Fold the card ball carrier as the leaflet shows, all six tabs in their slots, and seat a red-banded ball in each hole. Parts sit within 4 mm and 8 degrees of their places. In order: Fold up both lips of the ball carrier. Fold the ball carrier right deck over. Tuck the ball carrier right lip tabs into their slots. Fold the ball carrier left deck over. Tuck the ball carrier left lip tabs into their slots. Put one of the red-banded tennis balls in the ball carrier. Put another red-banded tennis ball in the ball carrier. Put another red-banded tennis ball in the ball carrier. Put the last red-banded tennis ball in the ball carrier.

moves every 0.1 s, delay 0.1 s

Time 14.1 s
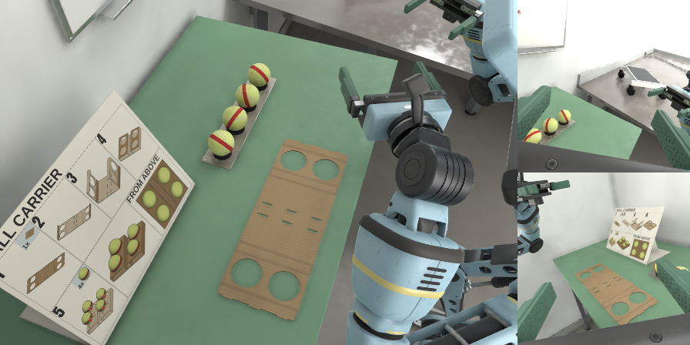C553 R592647463423507436436496577110e662714487 L548616389488508599599503512110e538668284

hold
B495502504
B484508514
B470514526
B458518535
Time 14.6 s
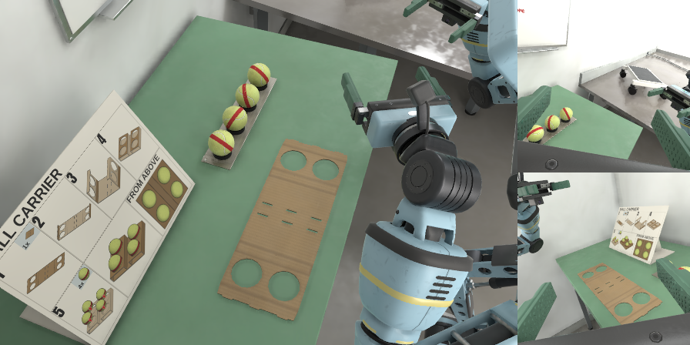C553 R592647456426507433433497574110e662714481 L550617380484508598599503516110e546668274

B454520538
B459518535
B471513526
B486506513
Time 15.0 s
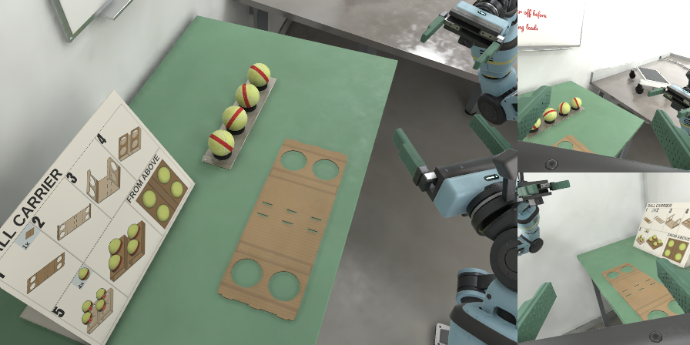C553 R597646435433507427426496567110e663714470 L563616356475507597597503525110e564668253

hold
hold
hold
hold
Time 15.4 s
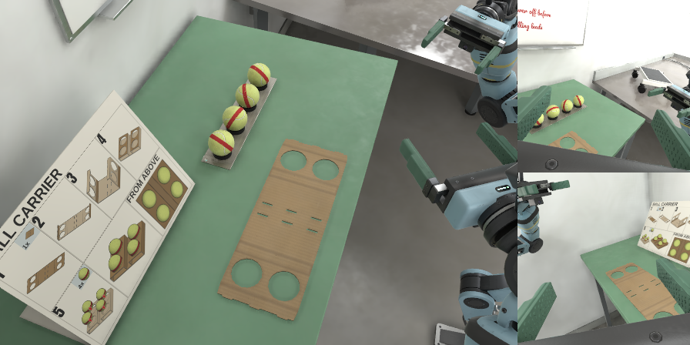C553 R597647434433507426425497567110e663714467 L563617354474508596596503526110e569668249

hold
hold
hold
R499500500500501498500 L497502498499500499500
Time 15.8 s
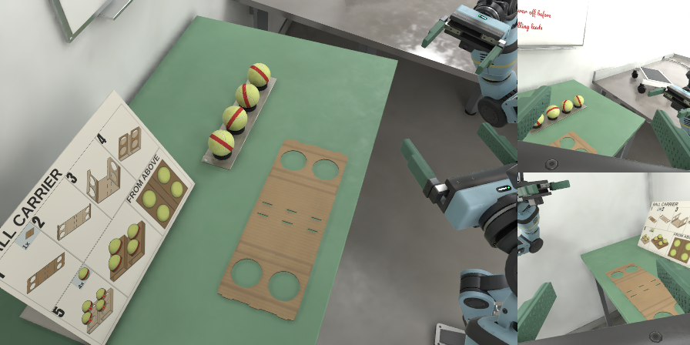C553 R597647434433507426425496567110e663714467 L564616354474508596596503526110e569668249

R497500499500502497495 L495505495498499498494
R495501497501503495500 L491509491496499497500
R492502497501504492495 L487512488494499497493
R490502497502505489500 L482515484492498495500
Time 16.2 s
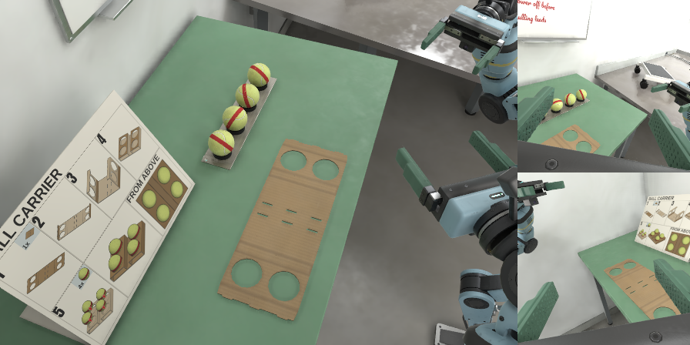C553 R596647433431512428428500569100e663712469 L561619351473513595596501527098e571668247

R488501496502506487493 L479518482491498494491
R487501495502507485500 L474522478489498493500
R486502494502508483494 L471526474487497492492
R485503493503509482500 L471528474487496491500
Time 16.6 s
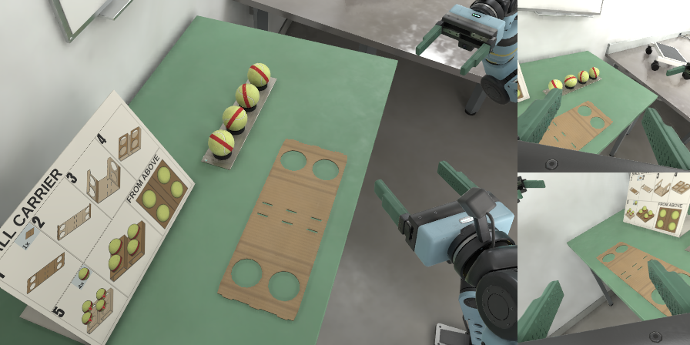C553 R590648431429528435436513576087e664702478 L551627343472529592595497530081e574667241

R485503494503509483493 L471530476487495492492
R486502495502508483500e485463515 L472533479488494493500
R486503495502508483494e479467509 L473535483490493494495
R485506495503509485500 L475537487492491495500
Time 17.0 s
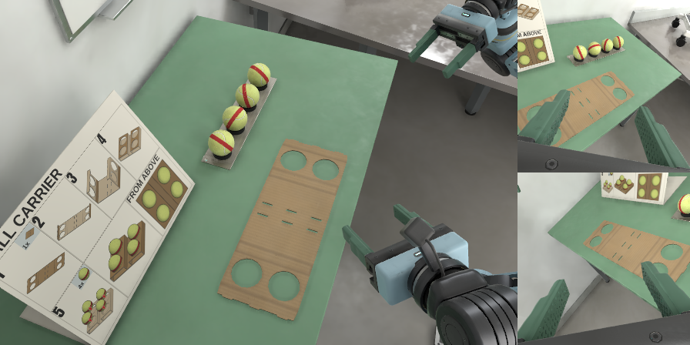C553 R584649429432549445451525583074e660686487 L539641333470548582592492538067e578667237

R484510496503510487494 L476538491493489496496
R483517497504511489500 L478541496494487497500
R481524499504512491496 L480543500496486499496
R478532500505513494500 L481545503497486499500
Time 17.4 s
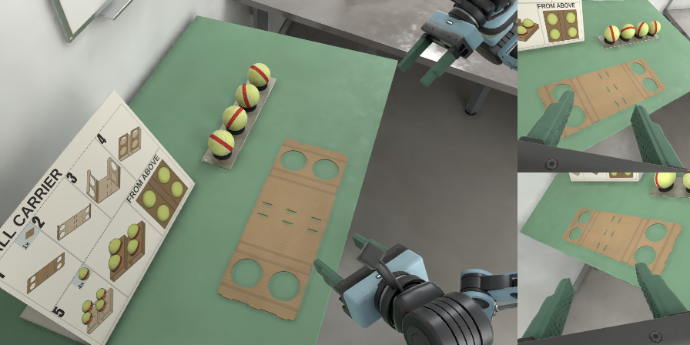C553 R575656427435565461473528592064e649677487 L528660330458558570582492556059e580671235

R476538502506514497495 L481544504497486500497
R475543503507515500500 L482545504497485500500
R474547505507515502496 L482545504497485500496
R473549505508515502500 L482545504497485500500
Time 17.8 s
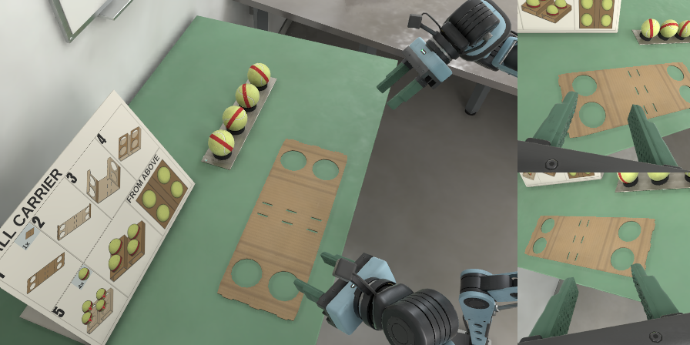C553 R566672429431569479491521597055e646680485 L521677332446560559570493571052e580676237

R473550505508516502496 L482545504497485500497
R474550505508516502500 L483544503497485500500e497520516
R475549505508516502496 L484542503497486500497e497519517
R477545505507514502500 L485538503497488500500e498519517
